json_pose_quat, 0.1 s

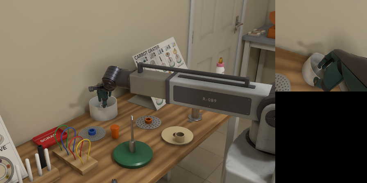R 783 48 986, 14 -7 -99, 86 -49 16, 35, tips 15 22 122, 21 73 123, 4 73 123, -12 74 120, -28 75 107. Base. Camera -124 890 1635, 57 -69 -44, -78 -63 -2
{"arm": {"position": [0.783, 0.048, 0.986], "rotation": [0.067, 0.863, 0.498, 0.041], "gripper": 0.035, "thumb": [0.015, 0.022, 0.122], "index": [0.021, 0.073, 0.123], "middle": [0.004, 0.073, 0.123], "ring": [-0.012, 0.074, 0.120], "little": [-0.028, 0.075, 0.107]}, "base": [0.000, 0.000, 0.000]}

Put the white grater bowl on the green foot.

{"arm": {"position": [0.790, 0.048, 0.986], "rotation": [0.068, 0.863, 0.498, 0.043], "gripper": 0.036, "index": [0.021, 0.072, 0.123]}}
